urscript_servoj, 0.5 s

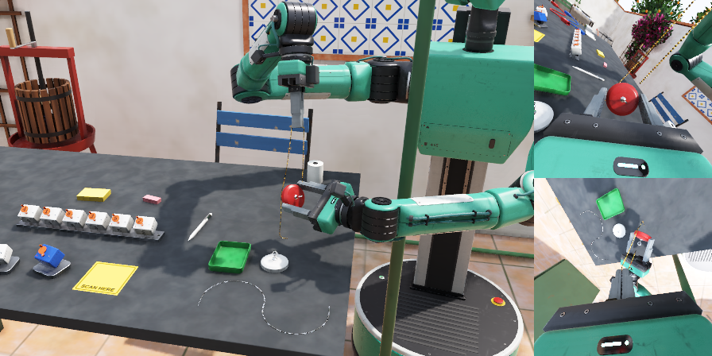R joints 94 56 -59 99 91 -104 131, 606 -340 296, 31 14 -94, -95 -1 -32, 0. L joints 68 -12 -69 49 140 -52 123, 598 -345 115, -29 -95 -6, -86 23 45, 59. Torso joints 524. Camera 1555 -36 638, -84 -33 -43, -36 93 -1
servoj([1.6397, 0.9821, -1.0358, 1.7211, 1.5873, -1.8157, 2.2789]) # right
rq_move(254) # right
servoj([1.1781, -0.2011, -1.2104, 0.8576, 2.4435, -0.9023, 2.1496]) # left
rq_move(119) # left
set_torso([0.524])

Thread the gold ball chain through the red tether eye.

servoj([1.5899, 1.0070, -1.0402, 1.7586, 1.5692, -1.7724, 2.2811]) # right
rq_move(251) # right
servoj([1.1784, -0.1912, -1.2034, 0.8564, 2.4443, -0.9151, 2.1475]) # left
rq_move(144) # left
